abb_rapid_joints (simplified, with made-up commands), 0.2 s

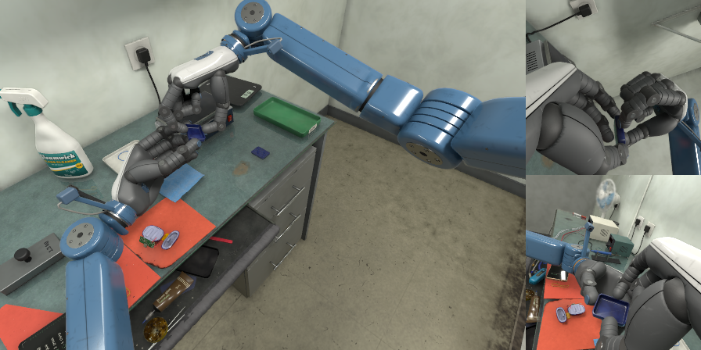R joints 52 21 -30 65 94 -85 -47, 815 -93 207, -23 39 -89, 27 90 33, 17, tips 24 39 155, 24 91 157, 9 64 89, -14 60 80, -31 60 72. L joints 27 5 -18 69 112 -51 12, 807 -77 206, -22 -93 29, -96 26 11, 26, tips 20 -44 175, 30 -108 179, 6 -76 174, -18 -89 172, -39 -92 155. Torso joints 440. Camera 321 107 611, 54 -43 -72, -63 -78 0
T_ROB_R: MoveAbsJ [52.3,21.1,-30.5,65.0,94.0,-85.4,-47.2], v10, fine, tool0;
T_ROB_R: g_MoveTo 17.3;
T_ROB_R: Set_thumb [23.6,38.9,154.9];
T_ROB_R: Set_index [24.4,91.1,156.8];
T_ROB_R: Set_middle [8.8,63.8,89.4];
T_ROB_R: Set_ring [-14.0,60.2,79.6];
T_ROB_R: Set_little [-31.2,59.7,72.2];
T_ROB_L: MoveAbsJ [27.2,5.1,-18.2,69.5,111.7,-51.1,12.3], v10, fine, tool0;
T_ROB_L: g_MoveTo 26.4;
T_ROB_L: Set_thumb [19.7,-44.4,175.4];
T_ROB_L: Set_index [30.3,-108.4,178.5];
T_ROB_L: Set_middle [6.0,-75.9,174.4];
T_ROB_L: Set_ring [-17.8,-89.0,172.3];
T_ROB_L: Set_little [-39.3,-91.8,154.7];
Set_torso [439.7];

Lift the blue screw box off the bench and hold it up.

T_ROB_R: MoveAbsJ [52.2,21.1,-30.5,65.3,94.0,-85.4,-47.1], v10, fine, tool0;
T_ROB_R: g_MoveTo 18.2;
T_ROB_R: Set_thumb [24.2,38.7,154.9];
T_ROB_R: Set_index [24.6,91.9,156.7];
T_ROB_R: Set_middle [8.8,63.9,89.3];
T_ROB_R: Set_ring [-14.2,60.5,79.5];
T_ROB_R: Set_little [-30.5,59.2,72.8];
T_ROB_L: MoveAbsJ [27.2,5.1,-18.2,69.4,111.6,-50.9,12.4], v10, fine, tool0;
T_ROB_L: g_MoveTo 11.5;
T_ROB_L: Set_thumb [25.7,-70.4,166.4];
T_ROB_L: Set_index [29.3,-85.4,173.5];
T_ROB_L: Set_middle [6.0,-75.8,174.4];
T_ROB_L: Set_ring [-17.8,-89.0,172.4];
T_ROB_L: Set_little [-39.2,-91.7,154.8];
